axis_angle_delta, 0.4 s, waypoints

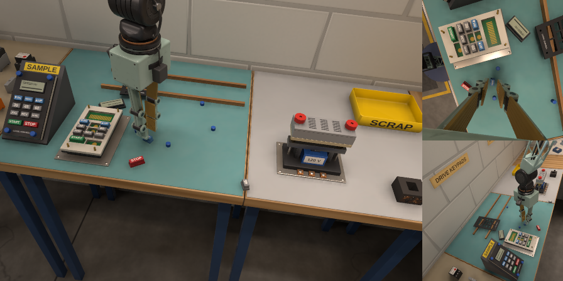R 615 -231 53, -1 1 -100, 92 -39 -1, 27. Camera -35 -448 669, 71 5 -70, 13 -99 6

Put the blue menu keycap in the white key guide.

position: -0.1 -0.1 -1.6; rotation: -0.58 -0.81 0.09 0.6
